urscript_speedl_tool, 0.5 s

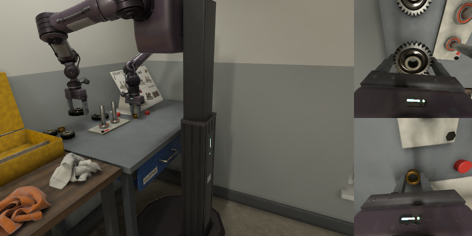R -256 416 1284, 0 100 0, -89 0 46, 37. L -528 342 1129, 0 100 0, 89 0 -45, 97. Base. Camera 1237, 0 32 95, 100 1 0

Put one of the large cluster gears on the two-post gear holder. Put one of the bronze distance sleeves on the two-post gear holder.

speedl(in_tool([0.000, 0.000, 0.000, 0.00, 0.00, 0.00]), a=5) # right
rq_move(192) # right
speedl(in_tool([0.023, 0.074, -0.122, 0.00, -0.01, -0.01]), a=5) # left
rq_move(53) # left
set_base([0.000, 0.000, 0.000])
